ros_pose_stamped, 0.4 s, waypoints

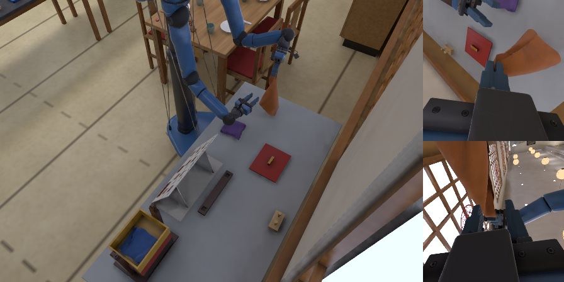R 468 -56 215, 17 99 1, -99 17 0, 36. L 512 73 322, 8 -64 -76, -10 75 -65, 2. Base. Camera 947 -1230 1531, -32 48 -82, 83 55 0
right_pose: {position: {x: 0.4678, y: -0.0560, z: 0.2148}, orientation: {x: -0.454, y: 0.539, z: 0.457, w: 0.542}}
right_gripper: {position: 0.0364}
left_pose: {position: {x: 0.5118, y: 0.0726, z: 0.3220}, orientation: {x: -0.061, y: 0.936, z: -0.345, w: 0.021}}
left_gripper: {position: 0.0024}
base: {forward: 0.0000, left: 0.0000, turn_left: 0.000}

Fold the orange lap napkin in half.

right_pose: {position: {x: 0.4663, y: -0.0562, z: 0.2122}, orientation: {x: -0.453, y: 0.540, z: 0.455, w: 0.544}}
left_pose: {position: {x: 0.5119, y: 0.0728, z: 0.3204}, orientation: {x: -0.042, y: 0.938, z: -0.343, w: 0.015}}
left_gripper: {position: 0.0037}
